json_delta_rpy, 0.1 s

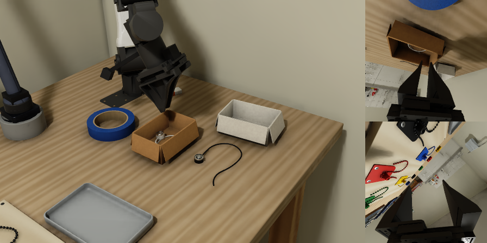R 277 -318 94, 90 18 -39, 8 82 56, 75. L 281 196 69, 47 11 -88, -27 96 -2, 18. Camera 854 -343 517, -59 61 -53, 74 68 -3

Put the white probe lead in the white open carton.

{"left": {"position": {"x": 7.6, "y": 0.5, "z": -9.8}, "rotation": {"roll": 0.3, "pitch": 0.5, "yaw": 0.0}}}
